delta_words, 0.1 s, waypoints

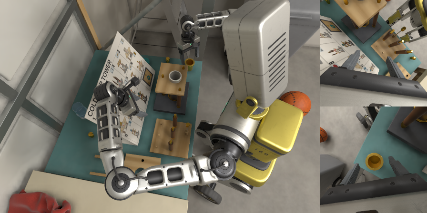R 128 882 747, 14 96 -22, -85 0 -53, 84. L -117 744 382, 42 88 20, 42 0 -91, 76. Base. Camera 971, -4 89 45, 100 5 0

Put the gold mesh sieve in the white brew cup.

R down 12 tipaway 0 L right 0 B499500500
